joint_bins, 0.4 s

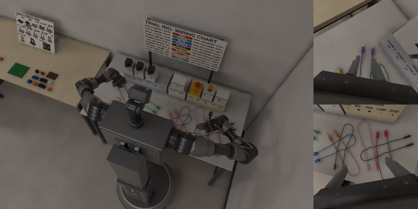R joints 38 67 -59 131 -66 -35 112, 391 -341 209, 33 16 -93, 42 -91 0, 110. L joints 42 47 -58 90 -69 -58 153, 541 428 130, 37 32 -87, 66 -75 0, 33. Torso joints 926. Base. Camera -400 -304 1874, 44 19 -88, 37 -93 -1

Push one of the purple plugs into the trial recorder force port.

128 128 128 128 128 128 128 255 129 123 127 114 138 127 123 67 128 128 128 128
